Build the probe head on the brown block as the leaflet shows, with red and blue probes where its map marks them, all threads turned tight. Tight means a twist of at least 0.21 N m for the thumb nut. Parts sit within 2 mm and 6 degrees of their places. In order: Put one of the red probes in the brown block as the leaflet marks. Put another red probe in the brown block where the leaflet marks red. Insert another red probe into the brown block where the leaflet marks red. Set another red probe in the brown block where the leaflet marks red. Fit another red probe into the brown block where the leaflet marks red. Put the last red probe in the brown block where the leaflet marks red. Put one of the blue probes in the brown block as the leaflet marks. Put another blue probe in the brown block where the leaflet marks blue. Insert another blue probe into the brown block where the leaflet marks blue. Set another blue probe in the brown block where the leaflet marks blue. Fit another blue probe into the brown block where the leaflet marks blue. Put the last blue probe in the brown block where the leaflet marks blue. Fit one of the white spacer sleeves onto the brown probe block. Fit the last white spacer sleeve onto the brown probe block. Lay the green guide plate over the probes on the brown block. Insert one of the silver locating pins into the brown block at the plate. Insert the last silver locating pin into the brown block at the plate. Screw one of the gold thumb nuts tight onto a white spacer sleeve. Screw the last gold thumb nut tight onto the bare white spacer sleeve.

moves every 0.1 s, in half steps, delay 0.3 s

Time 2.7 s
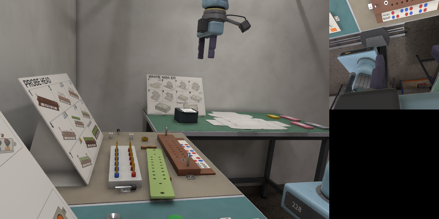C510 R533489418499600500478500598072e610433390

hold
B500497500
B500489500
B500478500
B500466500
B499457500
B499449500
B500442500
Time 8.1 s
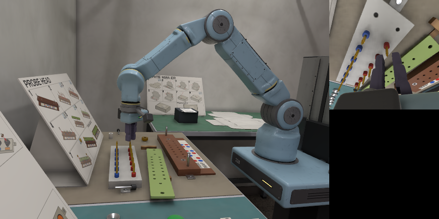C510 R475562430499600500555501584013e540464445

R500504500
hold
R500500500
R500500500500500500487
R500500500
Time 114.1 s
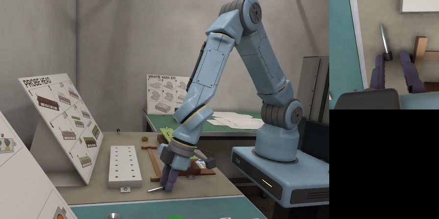C510 R508576381474596488460500591025e553460420

R500500500
hold
hold
hold
hold
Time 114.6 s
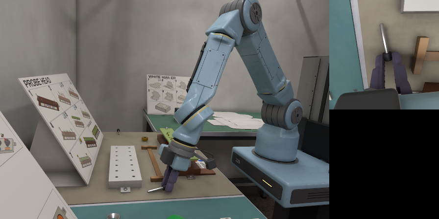C510 R508576381474596488459500591013e553460420

hold
R500482500
R502466501501498498500
R506462509504490491500
R510464517511480481500
R513466527516470472500e463506575
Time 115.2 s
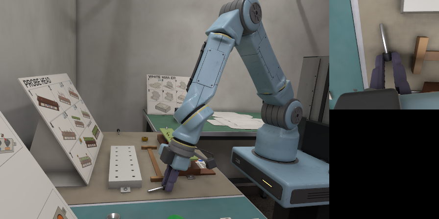C510 R508575380474596488459500591012e553459421

R518468530519464467500e464512563
R520468537525462466500e473512540
R522468538529460467500
R521470542532460469500
R519470546533460472500
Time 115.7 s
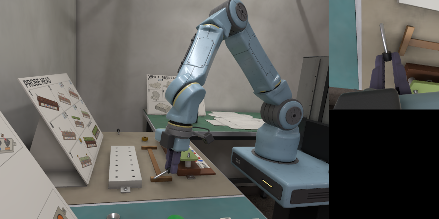C510 R511565386494600496441500581012e548458437

R519470546535460476500
R518472547538460478500
R516472549541458481500
R515472551542458483500
R515474548542460486500
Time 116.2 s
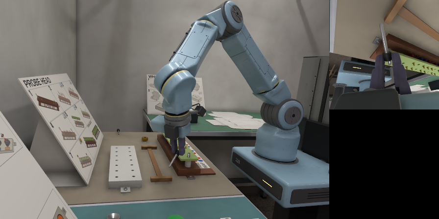C510 R516556398517595527416499554012e546460437

R513478547544460490500
R510482544544460495500
R508488543544460497500
R506496539544458500500
R505502534543460502500
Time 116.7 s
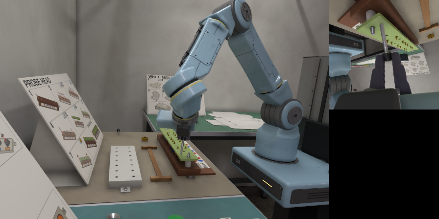C510 R521549411512574566402499518012e550459428

R503506527536466504500
R501508518526474504500
R502510511515484503500
R502508504
R499506502
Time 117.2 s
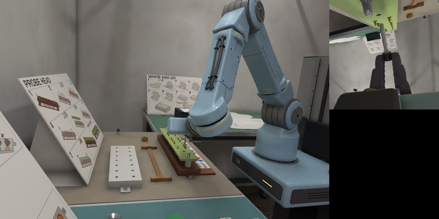C510 R522548420484543589402499482012e554460417

hold
hold
hold
R500506497
R500514497e487512501
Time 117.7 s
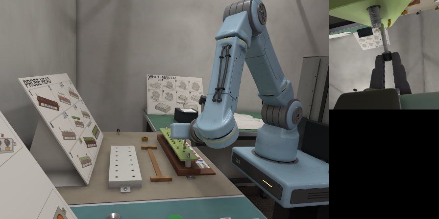C510 R522550422477537590403499476012e554462414

R498516499
R499512502
R500508500
hold
hold
hold
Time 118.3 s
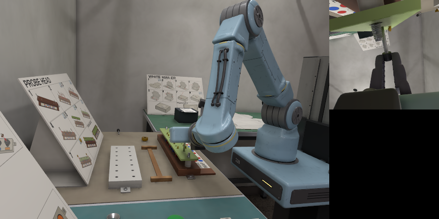C510 R522553422477537590403499476012e552464414

R500512500
R500524500
R500530500
R500530500
R500526500
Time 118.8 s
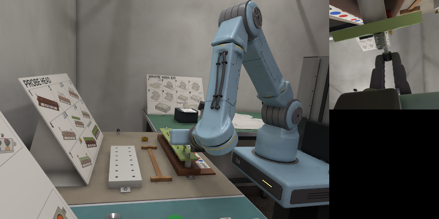C510 R522555422477537590403499476012e551465414

R500522500
R500512500
hold
hold
R500502500500500500510
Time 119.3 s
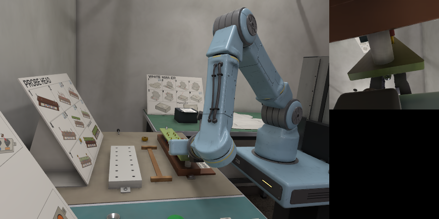C510 R522562422477537590403499476012e547471411

R500502500500500500508
hold
hold
R500490500
R502474501
R491466516494500498500
